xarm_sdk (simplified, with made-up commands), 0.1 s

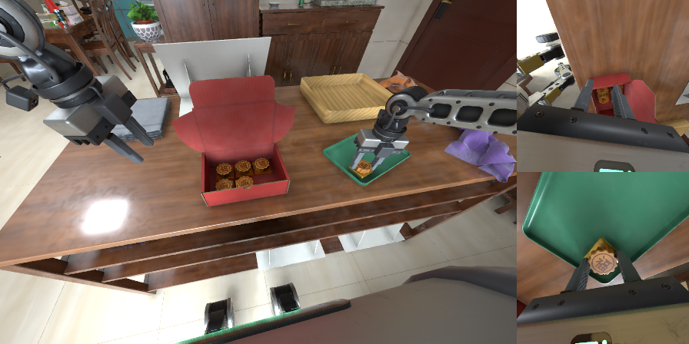R 409 -418 29, 0 0 -100, -29 -96 0, 49. L 421 168 197, 8 -18 -98, 92 -36 14, 34. Base. Head -12 50. Camera 115 -15 438, 63 -13 -77, -20 -98 0
right.set_servo_cartesian([409.0, -418.0, 29.4, 179.7, -0.1, -17.0])
right.set_gripper_position(379)
left.set_servo_cartesian([421.1, 168.4, 196.7, 171.7, 7.6, 67.8])
left.set_gripper_position(264)
base.move(0.0, 0.0, 0.0)
head.move(-11.6, 50.3)

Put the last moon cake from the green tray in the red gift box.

right.set_servo_cartesian([409.1, -417.9, 29.4, 179.8, -0.2, -16.9])
right.set_gripper_position(333)
left.set_servo_cartesian([421.0, 168.4, 196.6, 171.7, 7.6, 67.9])
base.move(0.0, -0.1, 0.0)
head.move(-11.5, 50.3)
